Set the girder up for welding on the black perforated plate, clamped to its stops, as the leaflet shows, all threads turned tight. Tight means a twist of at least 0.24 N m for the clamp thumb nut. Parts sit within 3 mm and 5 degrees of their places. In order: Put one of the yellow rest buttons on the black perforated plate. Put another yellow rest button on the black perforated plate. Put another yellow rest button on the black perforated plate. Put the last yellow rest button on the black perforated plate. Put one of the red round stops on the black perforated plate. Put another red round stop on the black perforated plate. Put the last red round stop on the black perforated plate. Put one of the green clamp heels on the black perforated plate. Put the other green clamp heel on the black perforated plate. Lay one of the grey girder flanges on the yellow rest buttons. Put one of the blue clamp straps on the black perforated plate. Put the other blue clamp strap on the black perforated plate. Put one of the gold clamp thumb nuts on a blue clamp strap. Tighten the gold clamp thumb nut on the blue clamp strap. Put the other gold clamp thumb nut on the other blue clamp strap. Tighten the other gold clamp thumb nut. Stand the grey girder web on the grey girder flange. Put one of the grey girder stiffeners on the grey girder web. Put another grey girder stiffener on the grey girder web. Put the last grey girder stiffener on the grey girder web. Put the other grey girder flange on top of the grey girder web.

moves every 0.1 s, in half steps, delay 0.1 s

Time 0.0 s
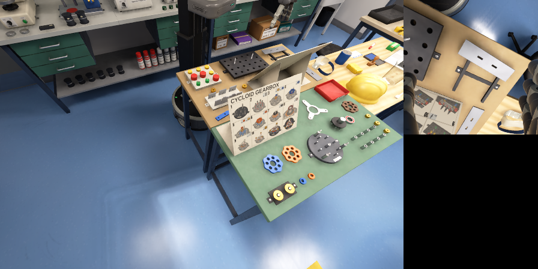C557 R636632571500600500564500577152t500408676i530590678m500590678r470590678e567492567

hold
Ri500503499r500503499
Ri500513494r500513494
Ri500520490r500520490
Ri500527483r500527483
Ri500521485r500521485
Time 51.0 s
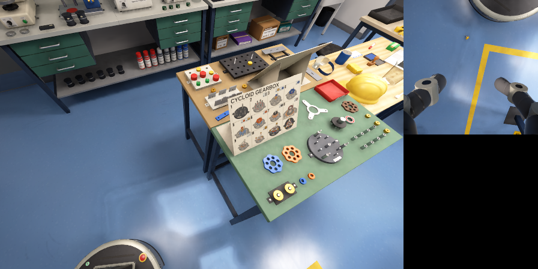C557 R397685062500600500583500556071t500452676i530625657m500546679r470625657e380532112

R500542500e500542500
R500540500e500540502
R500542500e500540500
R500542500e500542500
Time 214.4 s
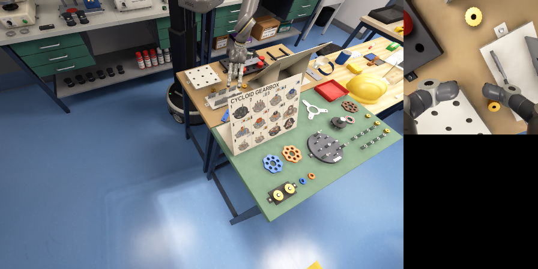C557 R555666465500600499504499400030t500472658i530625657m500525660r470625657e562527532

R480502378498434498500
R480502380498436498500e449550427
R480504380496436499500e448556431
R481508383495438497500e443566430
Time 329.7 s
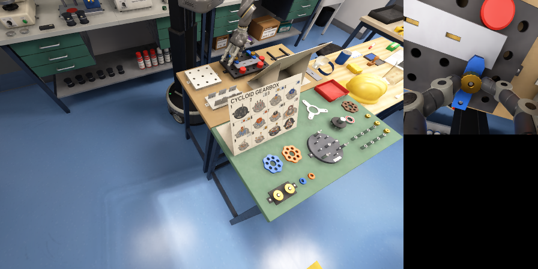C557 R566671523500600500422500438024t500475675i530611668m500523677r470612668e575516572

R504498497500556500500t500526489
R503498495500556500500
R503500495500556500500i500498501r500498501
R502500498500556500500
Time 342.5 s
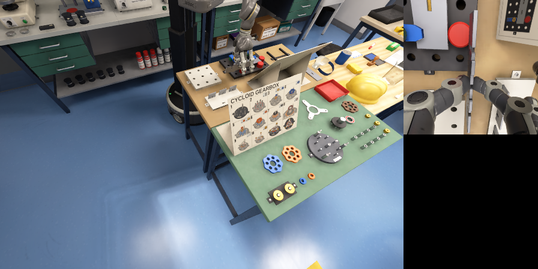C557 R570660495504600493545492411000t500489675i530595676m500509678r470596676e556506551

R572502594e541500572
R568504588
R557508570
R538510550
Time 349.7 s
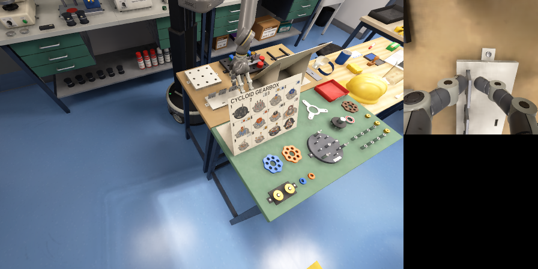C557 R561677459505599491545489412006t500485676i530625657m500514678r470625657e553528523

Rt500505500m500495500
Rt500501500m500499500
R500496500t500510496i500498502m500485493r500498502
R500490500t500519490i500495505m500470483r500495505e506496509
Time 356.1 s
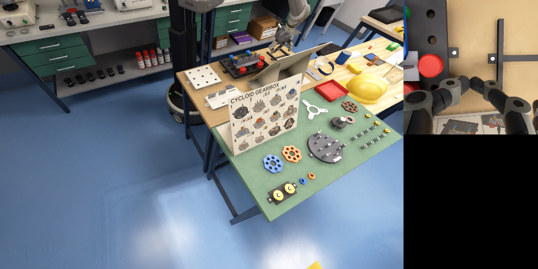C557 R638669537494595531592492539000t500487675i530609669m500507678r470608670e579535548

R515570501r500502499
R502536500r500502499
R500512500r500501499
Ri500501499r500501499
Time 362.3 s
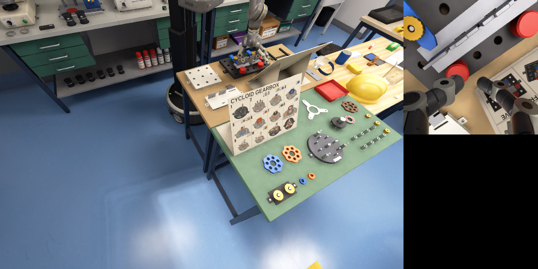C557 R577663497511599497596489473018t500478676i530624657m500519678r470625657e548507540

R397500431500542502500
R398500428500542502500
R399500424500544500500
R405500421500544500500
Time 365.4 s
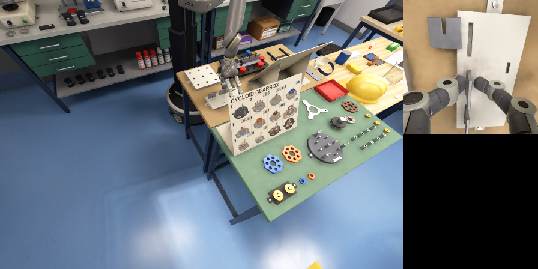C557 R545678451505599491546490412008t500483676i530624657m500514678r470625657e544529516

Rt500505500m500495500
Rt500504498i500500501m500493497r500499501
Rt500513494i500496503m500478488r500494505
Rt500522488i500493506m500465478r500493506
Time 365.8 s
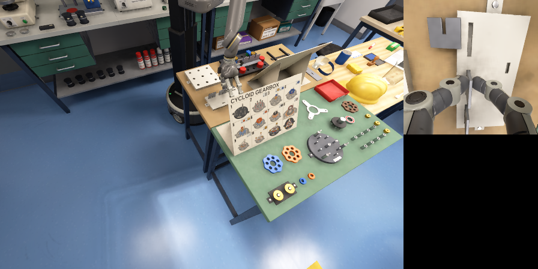C557 R545677451505599491546490412001t500486676i530625657m500510679r470625657e544529516

Rt500525486i500492506m500463475r500492506
R500496500t500525487i500492506m500462476r500492506
R500492500i500492506r500492506
R500486500i500492505r500492505
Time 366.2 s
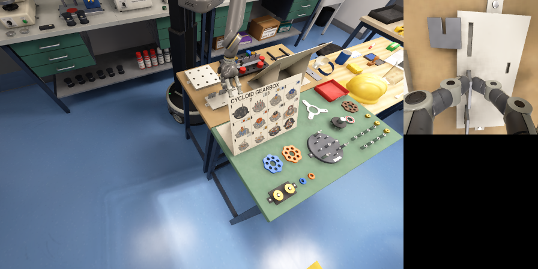C557 R545677451505599491545490412000t500487675i530615665m500509677r470614665e544529517

R500480502i500492505r500492505
R501462504500498500500i500492505r500492505
R506438509500494500500i500492505r500492505
R517420523500486500500i500492504r500492505
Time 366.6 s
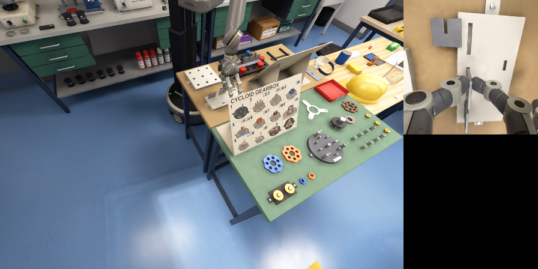C557 R545671451505599491547489412000t500487675i530605671m500509677r470605672e543523521

R532414547500474500500i500491504r500494503
R548422570500462502500
R558440586500452502500
R566462595502444502500r500498501
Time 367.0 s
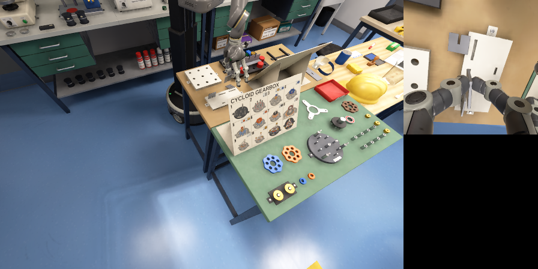C557 R551655461507599491562489422000t500487675i530596675m500509677r470597675e542511531

R568476599502442502500e502462553
R571488602502442502500e505470548
R571494602502442500500e504478540
R569498601502442500500
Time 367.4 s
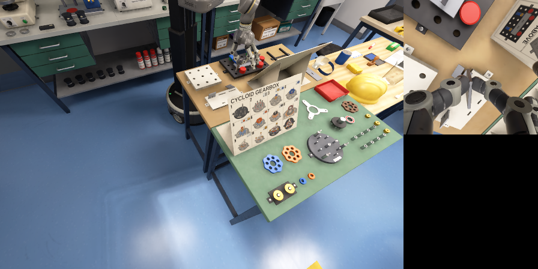C557 R568649485509599495591489460000t500487675i530595676m500509677r470596676e542500545

R569500601502442500500
R571502602502442500500
R571504602500442500500
R570506598500442500500
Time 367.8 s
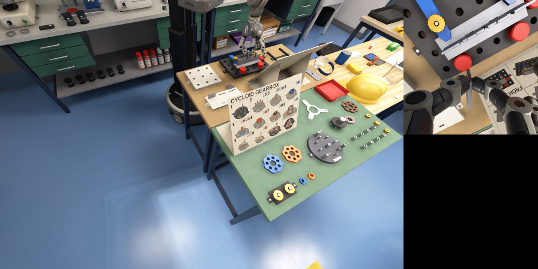C557 R581649505511599500599489498000t500487675i530595676m500509677r470596676e543498551

R566510597502444502500
R555514581502454500500
R540518557500468500500
R523516532500482500500
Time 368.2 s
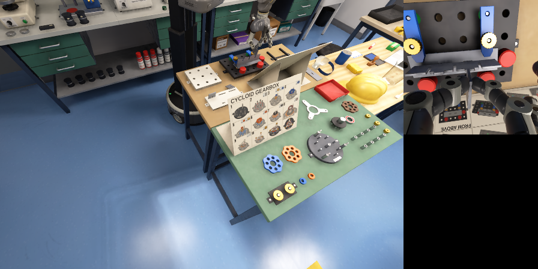C557 R597651527509600504591490540000t500487675i530595676m500509677r470596676e550499556

hold
hold
hold
hold
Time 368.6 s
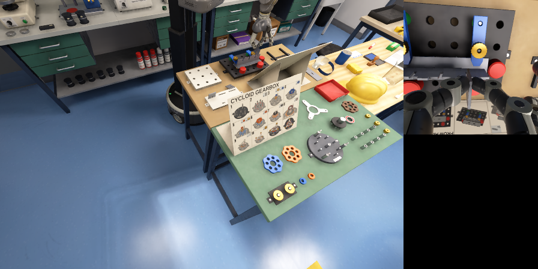C557 R599653529509600504589490545000t500487675i530595676m500509677r470596676e551500556

R500506500499500496500
R498514500499500494500
R498520500
R500526502
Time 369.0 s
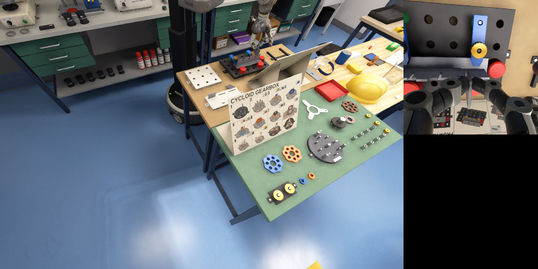C557 R598655529511599504588488545000t500487675i530595676m500509677r470596676e551501554

R500528500
R500524500
R500520500
R500520500500500498500
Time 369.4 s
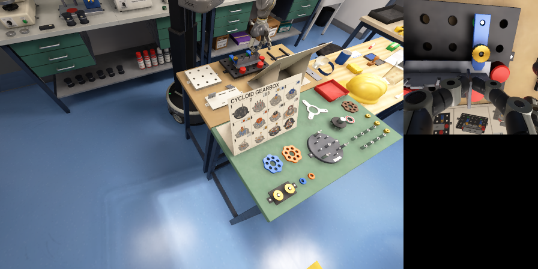C557 R599660529511599504588488545000t500487675i530595676m500509677r470596676e553504551

R500520500
R498520500
R500516500
R500512500
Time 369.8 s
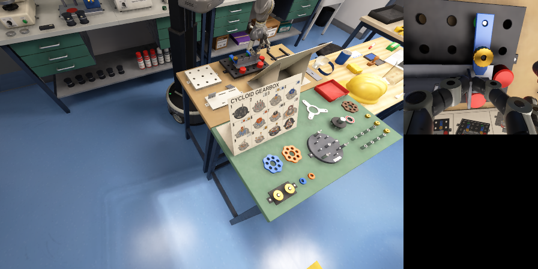C557 R599665529512599504588488545000t500487675i530595676m500509677r470596676e555507549

hold
R500502498
hold
hold
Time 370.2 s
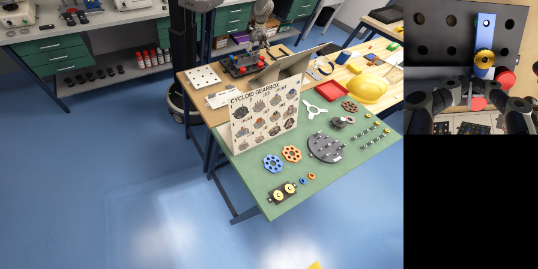C557 R599667530512599504588488545000t500487675i530595676m500509677r470596676e556508548

Rt500518491m500470483r500499500
Rt500506497m500489495r500499500
Rt500499500m500501500r500501500
Rt500498500m500502500r500501500
Rt500497500m500503500
Rt500496500m500503500
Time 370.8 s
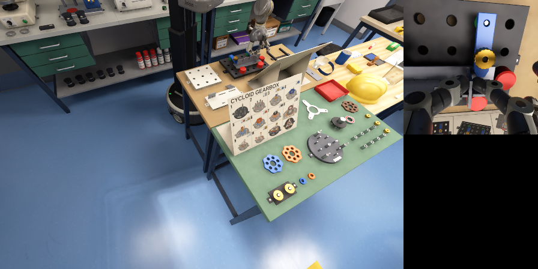C557 R599667529512599504588488545003t500485675i530595676m500512678r470596676e555508547

Rt500492500i500513493m500508500r500514492
Rt500495500i500520489m500507500r500521487
Rt500497501r500520487
Ri500516489r500515489
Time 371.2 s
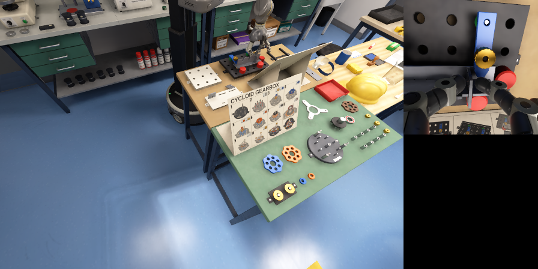C557 R599667529512599504588488545015t500479675i530606670m500518678r470607670e555508547

Ri500511492r500509492
R500498500i500508493r500506495
R500496500i500504497
R500490500
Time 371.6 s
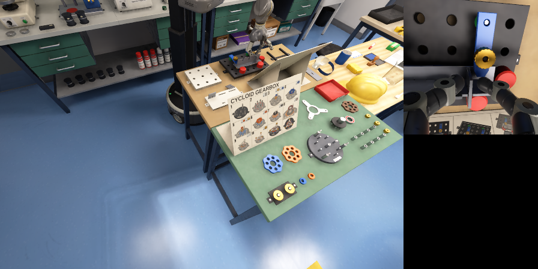C557 R599666529512599504588487545018t500479676i530623659m500520678r470623658e555508548

R500482500
R498474500
R496468499500502500500
R482468479500512500500r500501499e481478516
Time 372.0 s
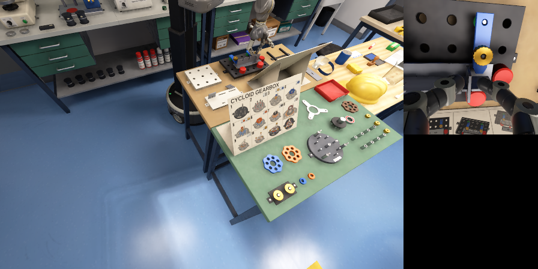C557 R599662529512599504588487545018t500479676i530625657m500520678r470624657e552504550

R465470456500524502500
R446478433502534502500
R432486415502544500500
R425494407500548500500
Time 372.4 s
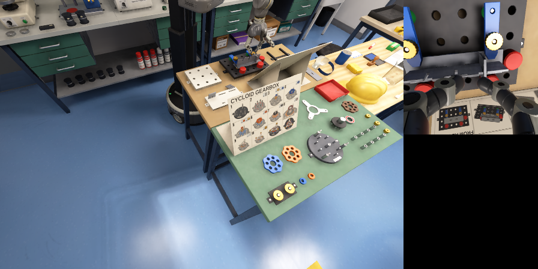C557 R591656521512599502595488530018t500479676i530625657m500520678r470625657e548501550

R423496407500548502500
R425498409500548502500
R425498409500548502500
R425500409500546502500
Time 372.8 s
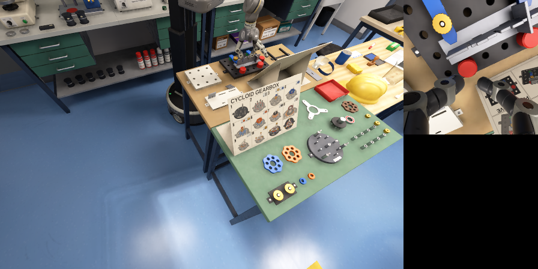C557 R575655500512599498599488494018t500479676i530625657m500520678r470625656e541501543

R425500407500546500500
R425500407500548500500e490518467
R425500409500548500500
R427502408500546502500
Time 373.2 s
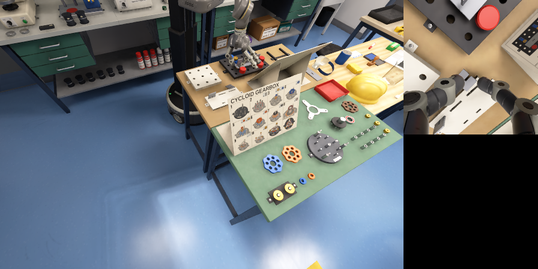C557 R556655477510599495588489454018t500479676i530624657m500520678r470625656e536505534

R425506409500548502500
R425512407498548500500
R427518408498546500500
R430530416500542500500
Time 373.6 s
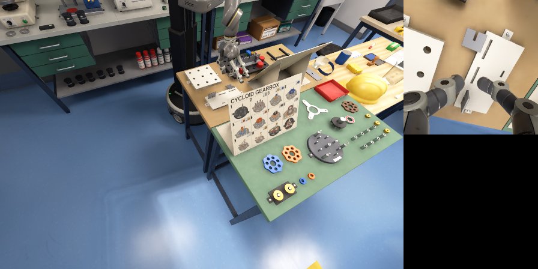C557 R539657457507599492566489426018t500479676i530624657m500520678r470625656e535514524

R439542426500538500500
R460546451498526500500
R481542475498512500500
R495524493498504500500
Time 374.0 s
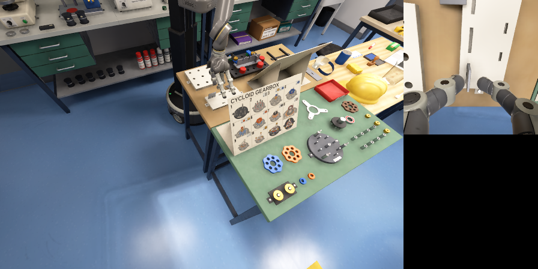C557 R528666443505600492546490412018t500479676i530624657m500520678r470625656e533525514

hold
hold
hold
hold
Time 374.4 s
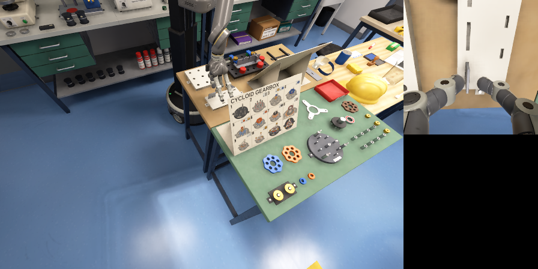C557 R528668442505599491545490411018t500479676i530624657m500520678r470625656e533525514

hold
R502500502
hold
hold
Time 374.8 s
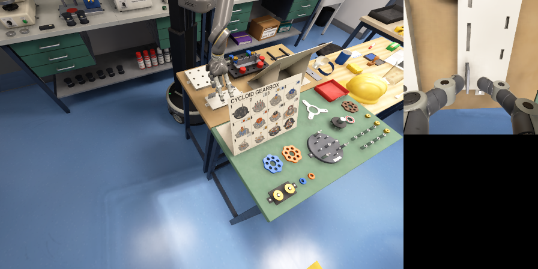C557 R528668443505599491545490411018t500479676i530624657m500520678r470625656e534525514

hold
R498510498
R498522498e504516491
R500530500e504520489
R500532500e500520488
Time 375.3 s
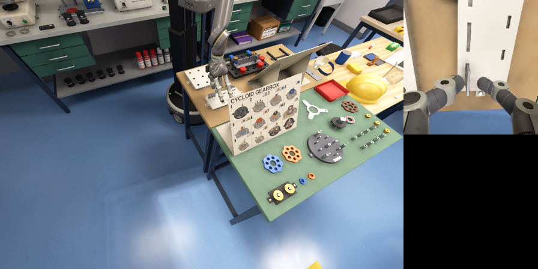C557 R528671442505599491545490411018t500479676i530624657m500520678r470625656e534528512

R498528500e498518488
R500520500e498512492
R500512500e501508496
R500508500
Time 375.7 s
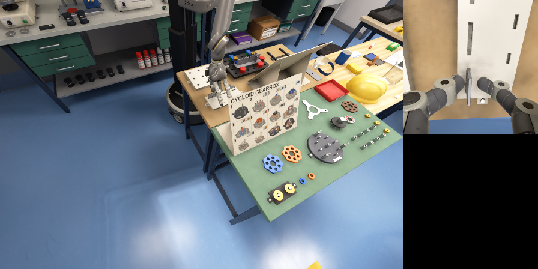C557 R528677442505599491545490411018t500479676i530624657m500520678r470625656e534531510

hold
hold
hold
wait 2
R498500500
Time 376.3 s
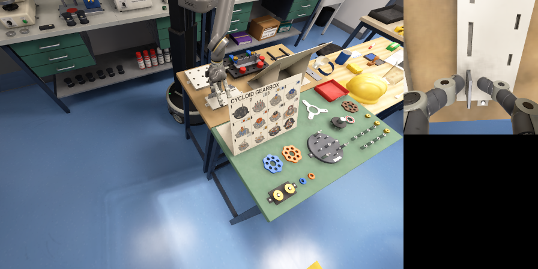C557 R528678442505599491545490411018t500479676i530624657m500520678r470625656e534532510

hold
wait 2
Rt500505500m500496500
hold
Rt500505500m500496500
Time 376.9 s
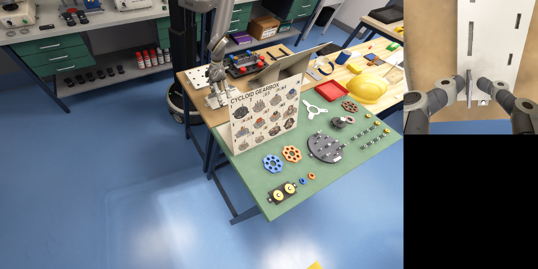C557 R527678442505599491545490411014t500481676i530624657m500518678r470625656e534532510

Rt500505500m500495500
Rt500505500
Rt500505500m500495500
Rt500505500m500495500
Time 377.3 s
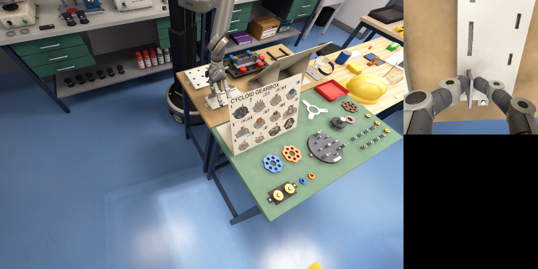C557 R527678442505599491545490411003t500487676i530624657m500513678r470625656e534532510

Rt500505498m500493497r500499501
Rt500514493i500497503m500478489r500494506
Rt500523487i500493506m500465479r500493506
R500496500t500525485i500492506m500462476r500493506
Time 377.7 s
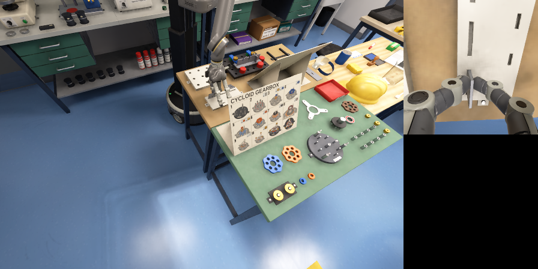C557 R527678442505599491545490411000t500489676i530623659m500511678r470622659e534532510

R500492500t500525486i500492506m500461476r500492506
R500486500i500492506r500492506
R500478500i500492505r500492506
R503460504500498500500i500492505r500492505
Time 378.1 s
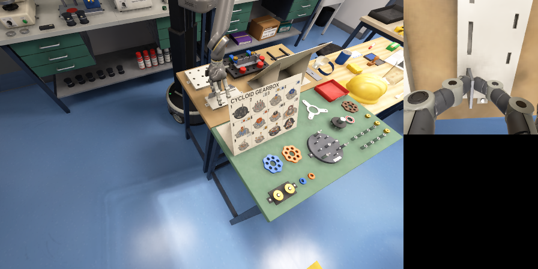C557 R527675442505599491545490411000t500490675i530611668m500511677r470611668e534530511

R506436509500494500500i500492505r500492505
R520418527500486500500i500492505
R536410550500472500500i500492505r500494503
R553422573500460500500
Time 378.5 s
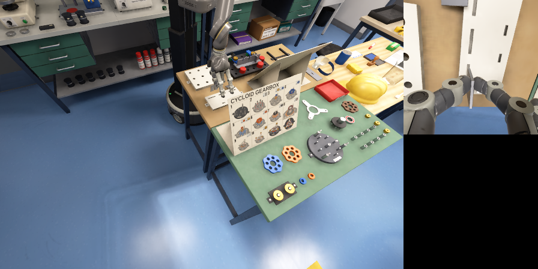C557 R532658448506599491555489418000t500490675i530601674m500511677r470603673e533516521

R567442591502450502500
R573464600502446502500t500524487i500499500r500496502
R575480601502444500500
R575490603502442500500
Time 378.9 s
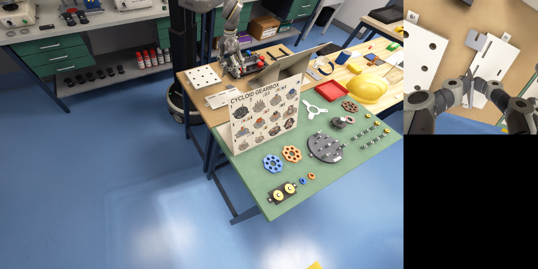C557 R547649469509599494583489446000t500490675i530598675m500511677r470598675e533503535

R575494603502442502500i500498501r500497501e513474546
R577498603502442502500e517478544
R577500603500442500500e514482538
R575502603500442500500
